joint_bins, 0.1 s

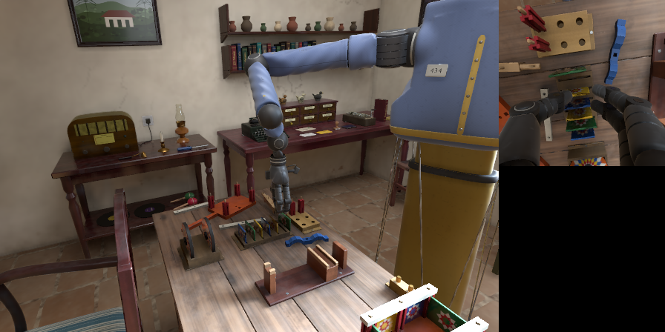R joints 81 69 -107 119 -68 -15 81, 552 -429 125, 1 2 -100, 55 83 2, 33, tips 0 -28 177, 15 27 178, -15 27 178. Torso joints 919. Base. Camera 1353 223 676, -66 -67 -34, -70 71 -4

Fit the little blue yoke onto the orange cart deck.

126 120 127 130 127 125 141 55 128 128 128 128 128 128 128 128 128 127 128 128 128
